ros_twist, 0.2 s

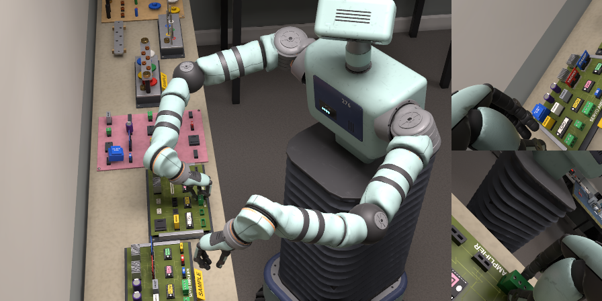R 490 -127 837, -4 0 -100, -87 49 3, 2, tips 13 29 104, 13 49 105, 6 38 53. L 681 200 1024, 0 0 -100, -71 70 0, 10, tips 13 -28 105, 18 -51 105, 4 -51 106. Base. Camera 1195 930 2160, -44 -59 -67, -80 60 0

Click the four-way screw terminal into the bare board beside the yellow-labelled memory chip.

right_twist: {linear: {x: -0.004, y: -0.002, z: -0.029}, angular: {x: 0.00, y: 0.00, z: 0.00}}
right_gripper: {position: 0.000}
right_thumb: {thumb_x: 0.000, thumb_y: 0.000, thumb_z: 0.000}
right_index: {index_x: 0.000, index_y: 0.000, index_z: 0.000}
right_middle: {middle_x: 0.000, middle_y: 0.000, middle_z: 0.000}
left_twist: {linear: {x: 0.000, y: 0.000, z: 0.000}, angular: {x: 0.00, y: 0.00, z: 0.00}}
left_gripper: {position: 0.010}
left_thumb: {thumb_x: 0.000, thumb_y: 0.000, thumb_z: 0.000}
left_index: {index_x: 0.000, index_y: 0.000, index_z: 0.000}
left_middle: {middle_x: 0.000, middle_y: 0.000, middle_z: 0.000}
cmd_vel: {linear: {x: 0.000, y: 0.000}, angular: {z: 0.00}}
